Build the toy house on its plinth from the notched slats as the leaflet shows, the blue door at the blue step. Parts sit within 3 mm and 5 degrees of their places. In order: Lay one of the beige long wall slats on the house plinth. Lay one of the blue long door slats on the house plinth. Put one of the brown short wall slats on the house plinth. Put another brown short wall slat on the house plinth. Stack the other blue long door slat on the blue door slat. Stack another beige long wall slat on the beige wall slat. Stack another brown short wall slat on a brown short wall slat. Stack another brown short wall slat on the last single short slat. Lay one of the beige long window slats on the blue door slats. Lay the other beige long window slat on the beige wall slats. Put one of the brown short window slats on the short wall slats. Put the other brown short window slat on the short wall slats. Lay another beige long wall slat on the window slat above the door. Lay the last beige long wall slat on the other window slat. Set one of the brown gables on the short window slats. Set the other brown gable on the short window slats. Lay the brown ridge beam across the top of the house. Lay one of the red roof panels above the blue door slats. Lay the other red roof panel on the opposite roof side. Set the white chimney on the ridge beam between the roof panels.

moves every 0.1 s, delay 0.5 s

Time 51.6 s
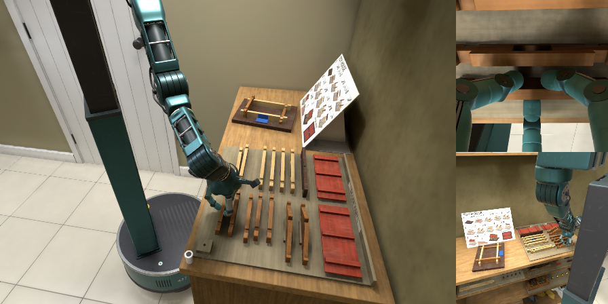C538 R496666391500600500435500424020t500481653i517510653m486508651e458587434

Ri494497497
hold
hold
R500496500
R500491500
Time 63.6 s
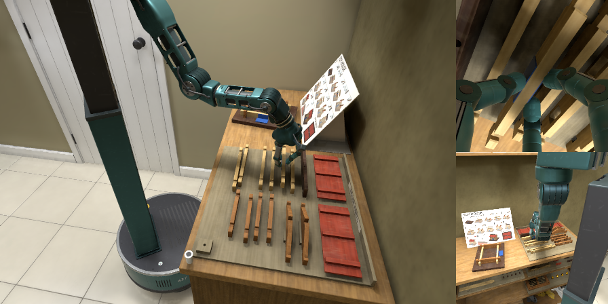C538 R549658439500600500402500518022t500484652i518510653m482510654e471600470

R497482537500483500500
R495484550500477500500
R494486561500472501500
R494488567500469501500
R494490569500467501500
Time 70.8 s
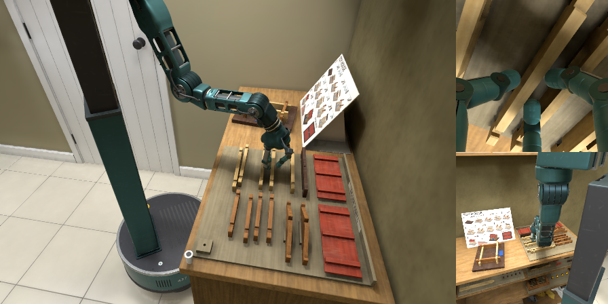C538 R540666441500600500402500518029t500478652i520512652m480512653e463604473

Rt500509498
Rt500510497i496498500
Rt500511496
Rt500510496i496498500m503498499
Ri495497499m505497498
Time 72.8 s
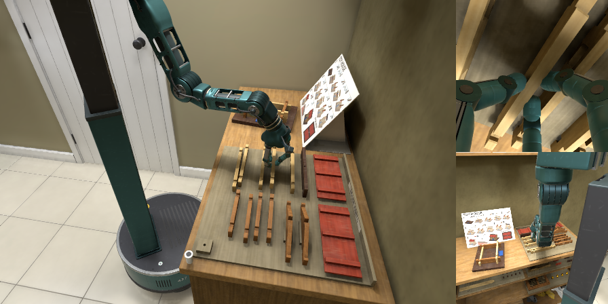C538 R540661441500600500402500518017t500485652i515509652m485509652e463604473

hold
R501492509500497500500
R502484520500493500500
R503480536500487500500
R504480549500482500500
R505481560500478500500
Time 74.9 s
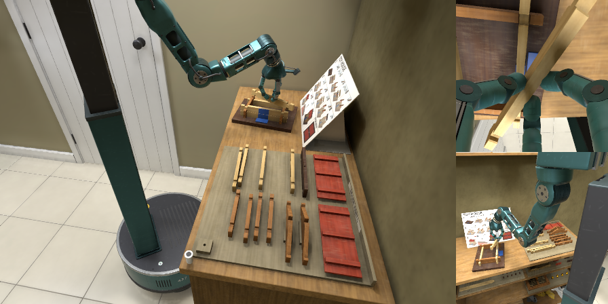C538 R548639528501600500439500421017t500485652i515509652m485509652e476599500

R501510508
R500504502
hold
hold
R502504500
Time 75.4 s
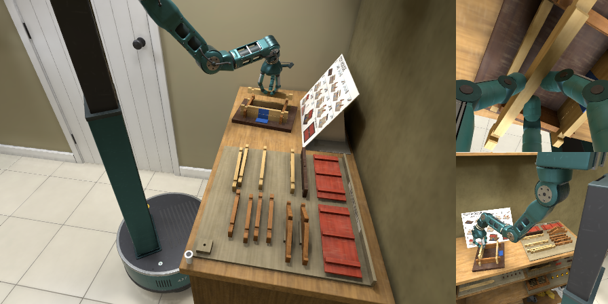C538 R550648553501600500466501406017t500485652i515509652m485509652e483592510

R503508500
R502509500
R501507500
R500506500
R500505500
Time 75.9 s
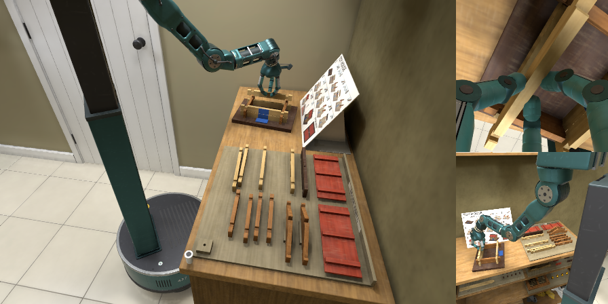C538 R550650555502600501468502405017t500485652i515509652m485509652e483592510

R500505500
R500505500
hold
hold
hold
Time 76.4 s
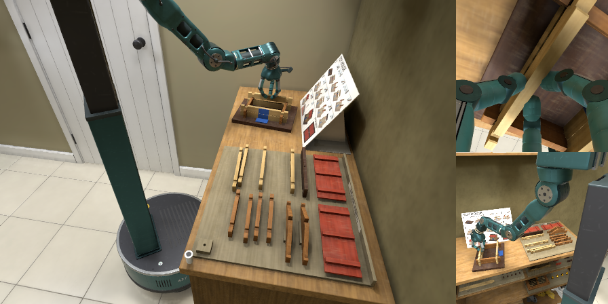C538 R550654555502600501468502405016t500485652i515509652m485509652e484591510

Rt500507497i500500501m499500501
R500500500t500502499i500500501m500500501
Rt500499500i500500499m500500499
Rt500499500i501500499m500500499
Rt500499499i502501499m498501499
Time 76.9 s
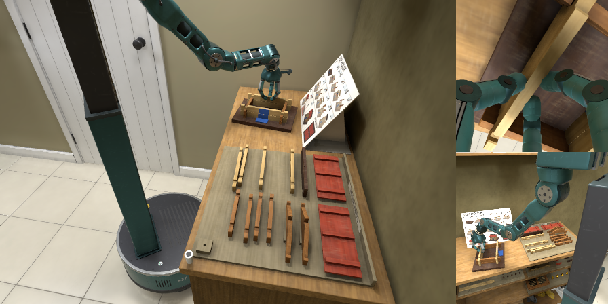C538 R550656555502600501468502405016t500485652i515509652m485508652e484591510

Rt500498499i503501500
Rt500497500i503502500m497502500
R500498500t500498500
R500489499i501500500
R499479495500501501500
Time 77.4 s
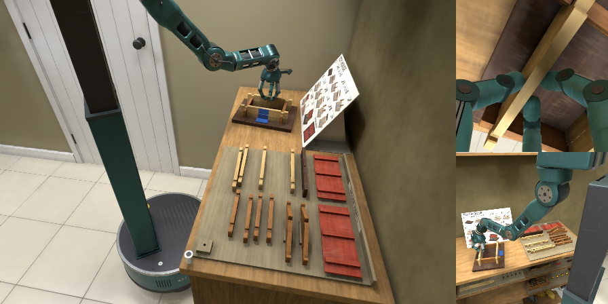C538 R550656555502600501468502405020t500482653i516509652m484509652e484591510

R496474481500505500500t500499500
R493475464500509500500t500498500
R490480448500512501500
R489484439500514501500m500500501
R488492435500516501500
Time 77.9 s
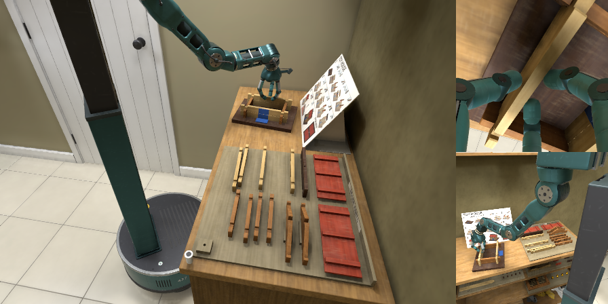C538 R550653555502600501468502405026t500480652i519511652m481511652e483591510

R488498434500516501500
R488502434499516501500
R488504434499516501500
R488506434499516501500t500500501
R488506435499516501500
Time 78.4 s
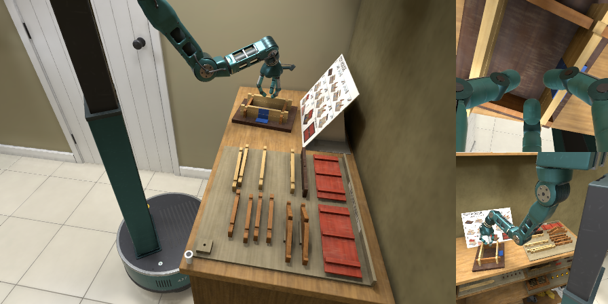C538 R546642532502600502451502413028t500478652i519511652m481511652e473601497

R488506435499516501500
R488506435499516501500
R489506435499516500500
R488506435499515500500
R488506435499515500500
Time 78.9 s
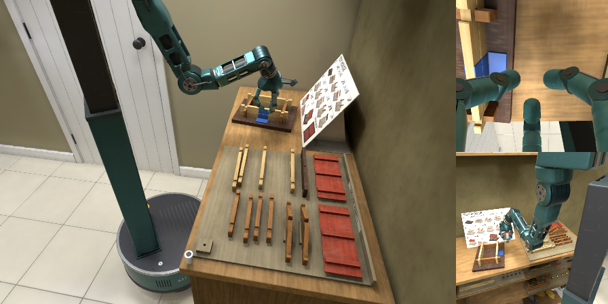C538 R540644498501600502428502431028t500478652i519511652m481511653e463606486

R488505435499516501500
R489505435499516501500
R489505435499516500500
R489505435499516500500
R488506435499516500500
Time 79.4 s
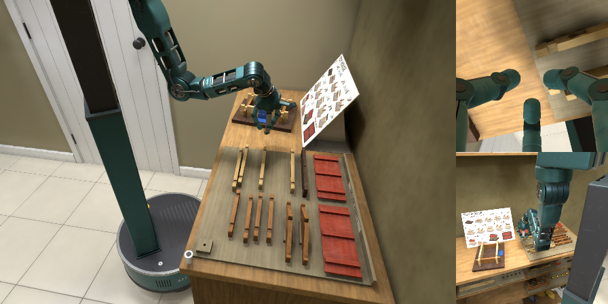C538 R534647465501600501412501453027t500478653i519511652m481511653e459606478

R488505435499515500500
R488505436499515500500
R489506436499516500500
R489508438499516501500
R490509444499514501500
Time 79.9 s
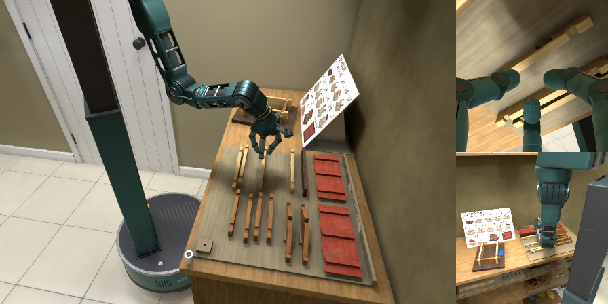C538 R529649431501600501402501480027t500478653i519511652m481511653e460603466

R491511453499511500500
R494513467499508500500
R496512480499505500500
R499507492
R500503498
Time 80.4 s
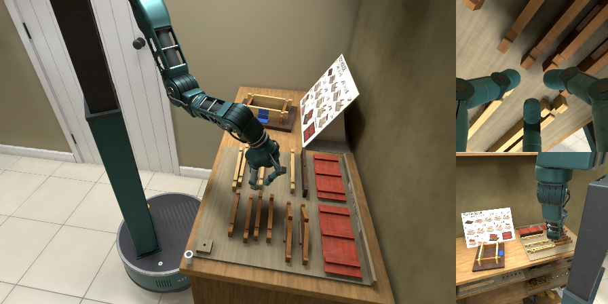C538 R523653398500600501400500508027t500478653i519511652m481511653e464595449

hold
hold
hold
hold
R502507501
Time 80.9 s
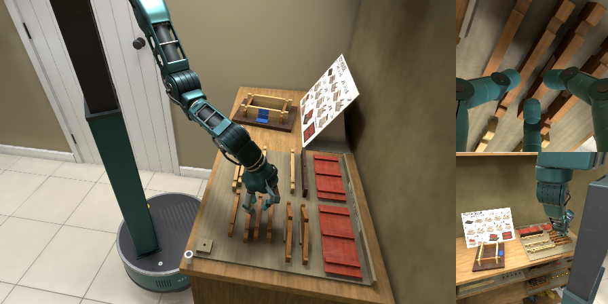C538 R520658386500600500402500518027t500478653i519511652m481511653e466590442

R503514501
R503516501
R501514500
R500511500
R500507500
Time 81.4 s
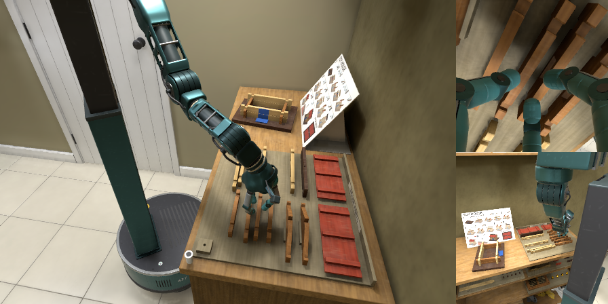C538 R521659386500600500402500518027t500478653i519511652m481511653e466590442

Ri501500501
hold
hold
Rt500507500i496498500m504498500
Rt500510497
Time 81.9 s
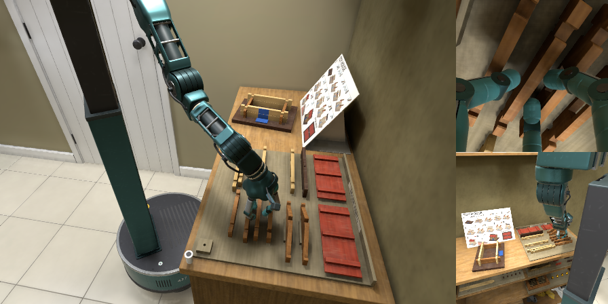C538 R522666386500600500402500518027t500478653i519511652m481511653e468588440

Rt500511497
R500500500t500512495i498499499
Rt500511495i496498499m503498499
Rt500511495i494497498m505497498
Ri493496497m506496497
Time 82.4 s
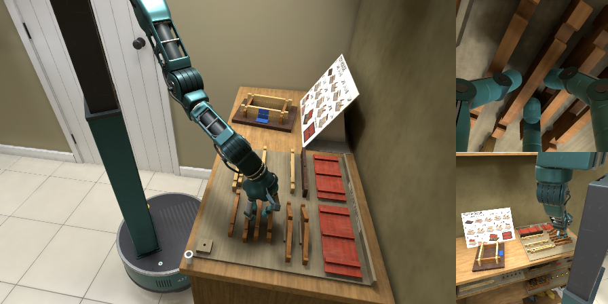C538 R522666386500600500402500518021t500483652i517510653m483510653e468588440

Ri492496497m507496497
Ri492495496m508496496
hold
hold
R500496500
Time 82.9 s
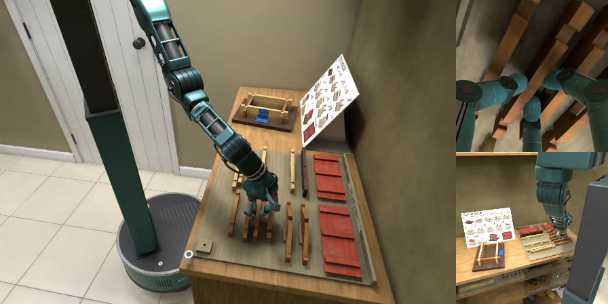C538 R522666386500600500402500518019t500486652i517510653m483510653e468588440

R500492500
R500486500
R500482500
R500481500
R500484501
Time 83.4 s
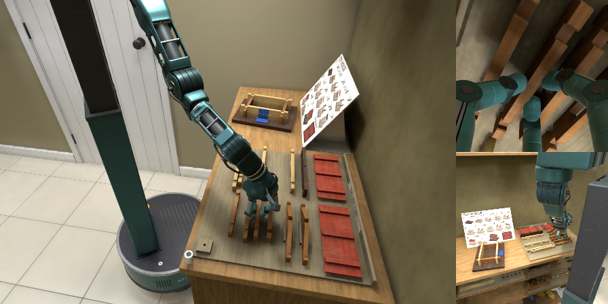C538 R522666386500600500402500518017t500485652i516509653m484509652e468588440

R500490500
hold
hold
hold
R500498500
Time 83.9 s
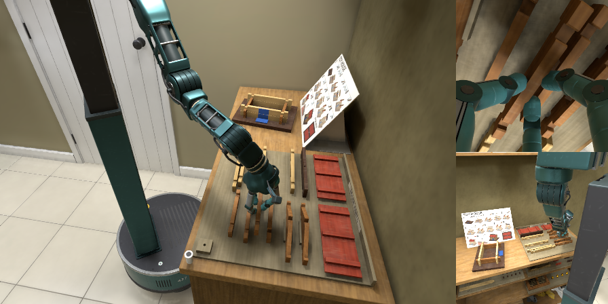C538 R522658386500600500402500518017t500485652i516509653m484509652e466590442

R500491500e499492501
R500483500e499484501
R500475500e499479501
R500474501e499480501
R500476501e499480501
R500480501e500480500
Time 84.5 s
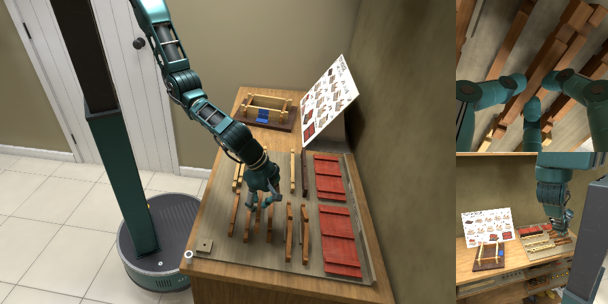C538 R522656386500600500402500518017t500485652i516509653m484509652e466589442

R500481500e500480500
R500483500e500480500
R500490500e500482499
Re500490499
hold
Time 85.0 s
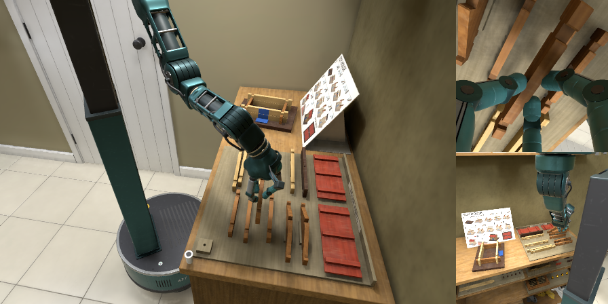C538 R522644386500600500402500518017t500485652i516509653m484509652e466579443

hold
hold
R500493509500495499500
R500488521500489499500
R501489537500481500500
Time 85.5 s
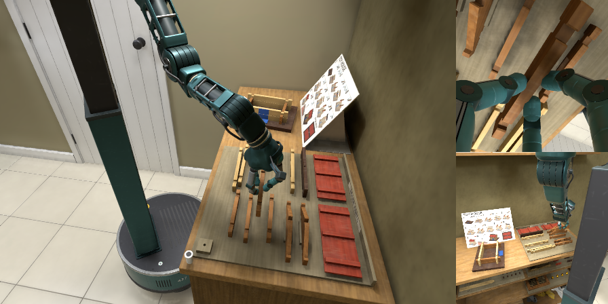C538 R522639386500600500402500518017t500485652i516509653m484509652e466572442

R502492549500475500500
R502496560500469500500
R502499566500465500500
R503502568501464500500
R503503568501464500500
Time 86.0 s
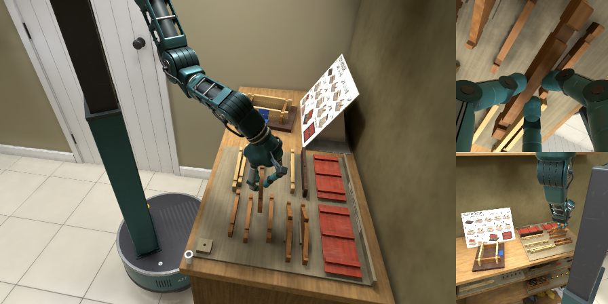C538 R522636391501600500400501508017t500485652i516509653m484509652e464576447

R502503568501464500500
R502502568501463500500
R503502568501463500500
R503503568500464500500
R503503568500464500500
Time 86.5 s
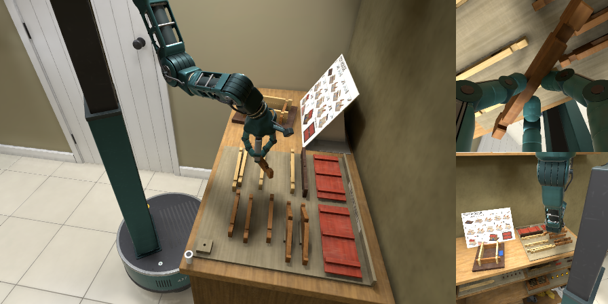C538 R523635423501600499412501453017t500485652i516509652m484509652e460585463

R502502568501464500500
R503502568501464499500
R502502569500465498500
R502502568500467496500
R502502568500469494500
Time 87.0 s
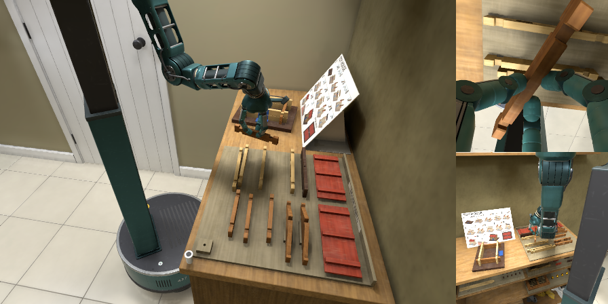C538 R524636457502600499458500409017t500485652i516509652m484509652e458588475

R502503568500469494500
R502503569500468494500
R503502568500468494500
R503502568499468494500
R503505567498466495500
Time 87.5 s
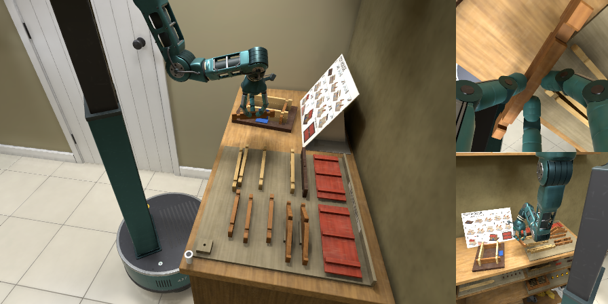C538 R525637492506600500518499402017t500485652i516509652m484509652e460589485

R503509564497465498500
R503512551496469504500
R503514536495475508500
R502514520495483509500
R501512511496489507500
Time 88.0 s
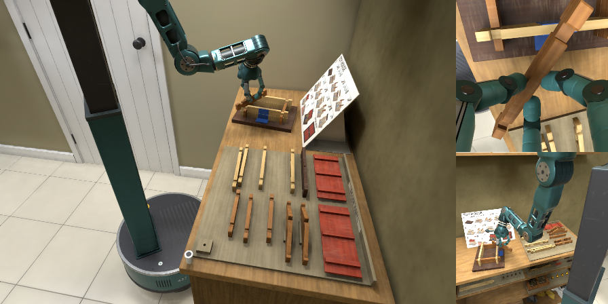C538 R526638527516599504568492427017t500485652i515509652m484509652e466586497

R500507504498495504500
hold
hold
hold
R500504499501500502500
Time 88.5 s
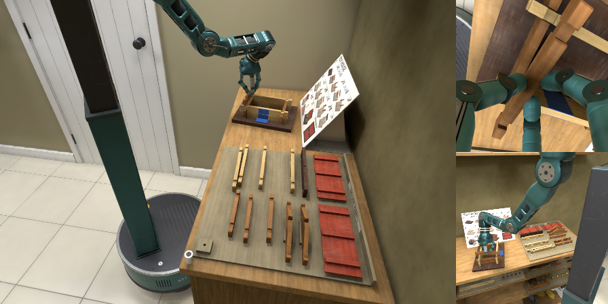C538 R526645547505600501594495465017t500485652i515509652m484509652e483573512

R500508499501500503500
R500509499501500502500
R499508500
R499506500
R499505500
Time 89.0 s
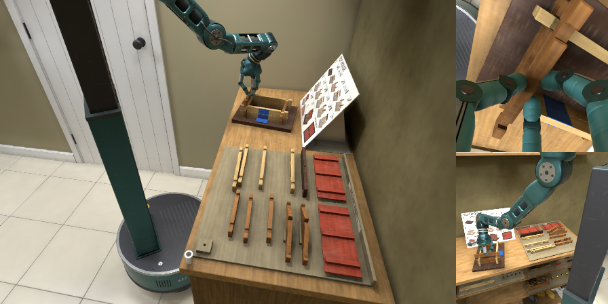C538 R526647548503600500595497468017t500485652i515509652m484509652e485571513

R500505500
R500505500
R500505500
hold
hold
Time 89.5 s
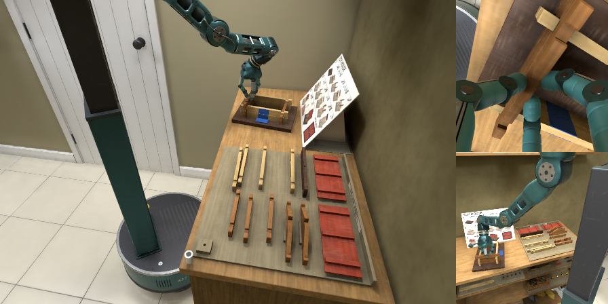C538 R526651548500600501595500468017t500485652i515509652m484509652e487569514

Ri500500501m500500501
Ri501500501
R499501500m500500501
R499497500i498499500m502499500
R499495500m503499499
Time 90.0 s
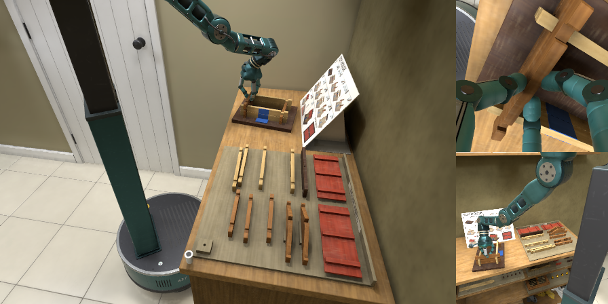C538 R526651548500600502595500468017t500485652i515509652m485509652e489567515

R500494500t500510496i497499499m504499499
hold
hold
hold
hold
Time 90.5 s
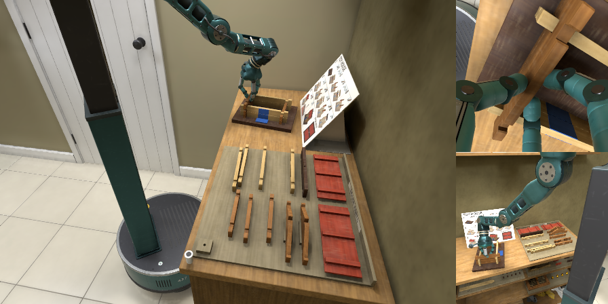C538 R526651548500600501595500468019t500486652i517510654m483510654e487569514

R499502500498500496500
R498503501497500492500
R497504501498500493500
R499504500
R500505499500500499500
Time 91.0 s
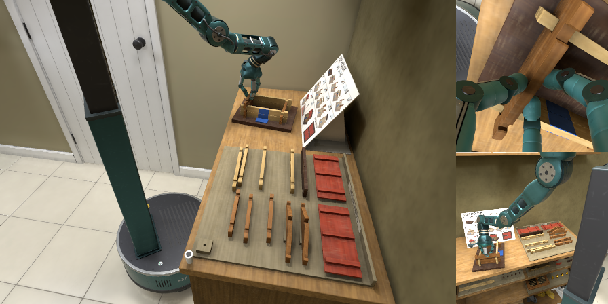C538 R526650548500600501595500468019t500486652i517510654m483510654e487569514

R501506500
hold
hold
hold
hold
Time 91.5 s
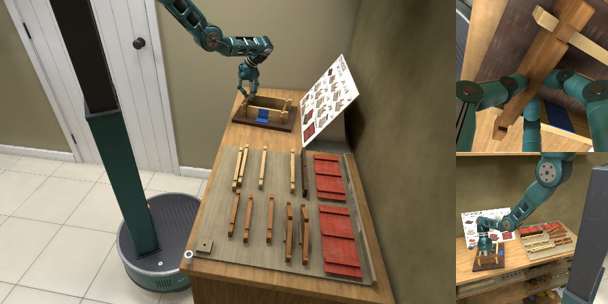C538 R526651548509600499594491468019t500486652i517510654m483510654e482574513

Rt500507497i498499499m503498499
Rt500502499i499500500m501499500
Rt500499500i501500500m499500500
Rt500499500i501501500m499501500
Rt500499500i502501500m498501500
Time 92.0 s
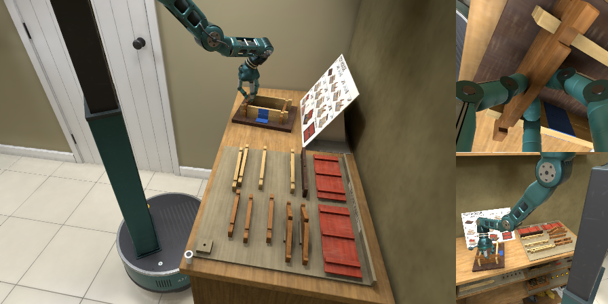C538 R526652548509600499594491468020t500486652i518510654m482510654e482573513

R500500500t500498500i503502500m497502500
Rt500494499i505503499m496503499
Ri502501499m498501498
Rt500496500i499499499m500500498
Rm502499499
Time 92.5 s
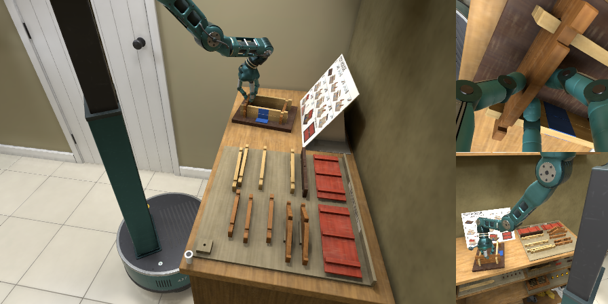C538 R526653548509600499594491468023t500484653i519511654m481511655e482573513

hold
hold
hold
hold
R501489500
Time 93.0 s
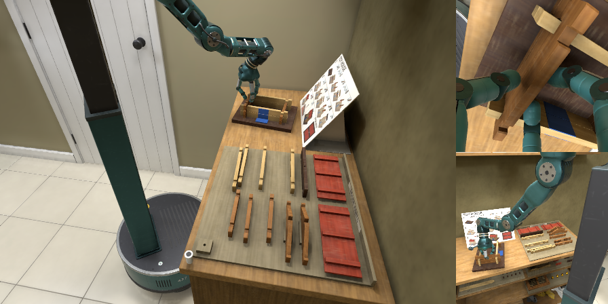C538 R526653548509600499594491468030t500478652i521512653m479512653e482573513

R503477497500501500500
R513471485501509497500
R524472471502517495500
R533478458500521498500
R538484449498521502500
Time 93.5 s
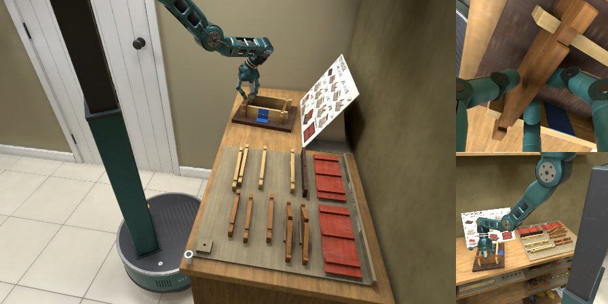C538 R526651548509600499594491468029t500478652i520512653m480512653e482574513

R539488445497521504500
R536490442496521504500
R531490440496522503500
R526490438497522501500
R522491436497522499500
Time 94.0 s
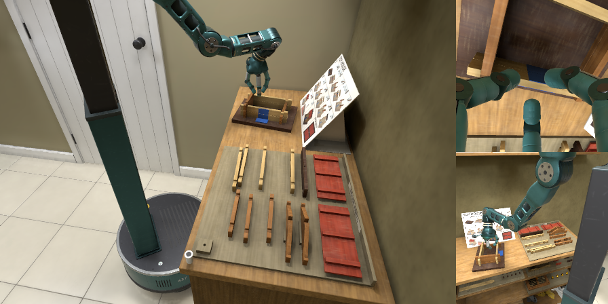C538 R539639532511599496582489444029t500478652i520512653m480512653e485574504

R519491435497522499500
R516491434496522498500
R512491433496522498500
R507492433496521498500
R503491433496521498500
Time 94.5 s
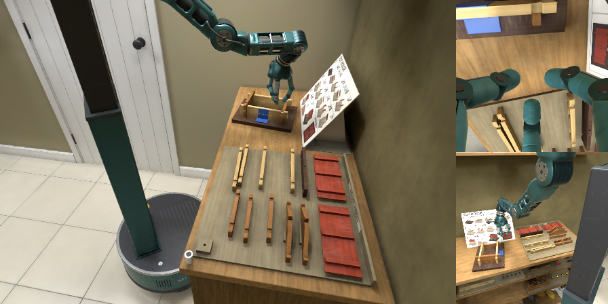C538 R554634501503599488555488417029t500478652i520512653m480512653e497566490

R499491433496521497500
R496491432496521497500
R492492433496520497500
R489492434496520497500
R485492434496520496500
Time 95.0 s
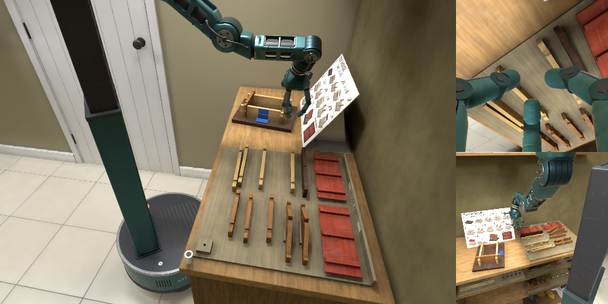C538 R560629466500598482519482404029t500478652i520512653m480512653e499561474

R482491435496520496500
R478492436495519496500
R475492437495519496500
R471494439495519496500
R469495442496518496500
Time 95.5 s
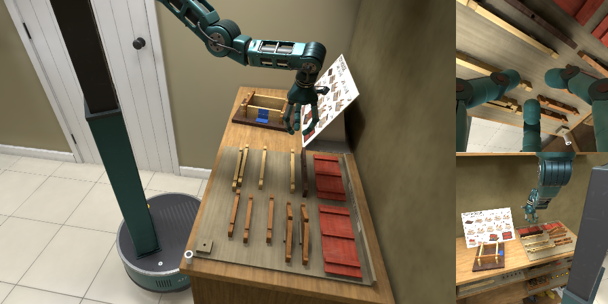C538 R555625431498597476482476405029t500478652i520512653m480512653e494560458

R470498448496516496500
R472501456496514497500
R479506469497510498500
R486508481498507499500
R493506491
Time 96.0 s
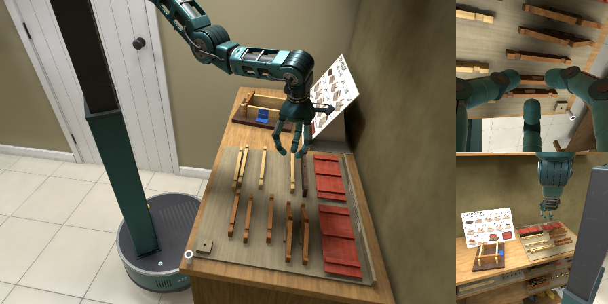C538 R542621399496595470450472418029t500478652i520512653m480512653e485560444

R498503498499501500500
hold
hold
R500499500
hold
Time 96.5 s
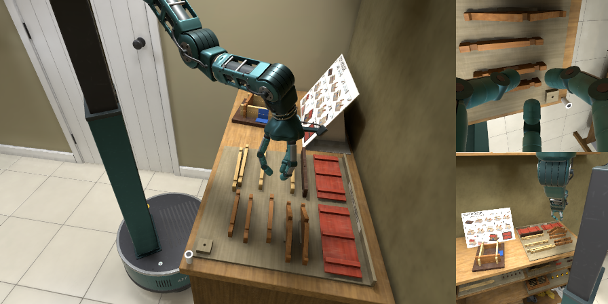C538 R532624384494594467436471429029t500478652i520512653m480512653e480560439

R500501500
R500506500e499507500
R500513500e499514501
R500520501e499521501
R500525500e500522500
R500530500e500523500
R500527500e500523500
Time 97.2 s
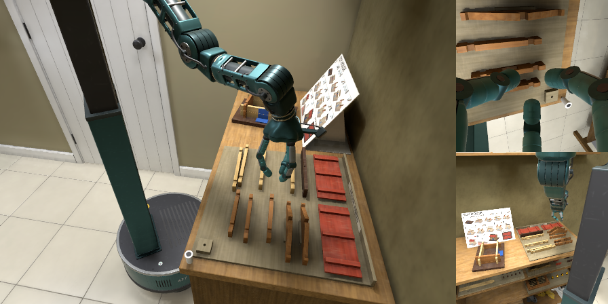C538 R532624384494594467436471429029t500478652i520512653m480512653e480561439

R500524500e499523500
R500522500e499523500
R500522500e499523500
R500522500e499523500
R500523500e500523500
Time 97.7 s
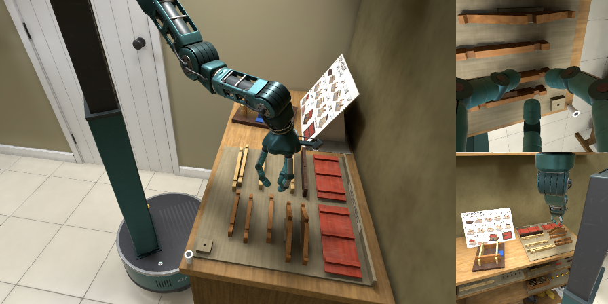C538 R532637384494594467436471429029t500478652i520512653m480512653e480573439

R500522500e499524500
R500522500e499524501
R500522500e499524501
R500519501e499524501
R500512500e499519501
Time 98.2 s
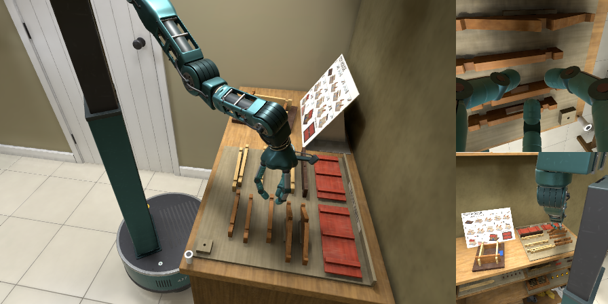C538 R532648384494594467436471429029t500478652i520512653m480512653e480584439

R500506500
R500501500
hold
hold
hold
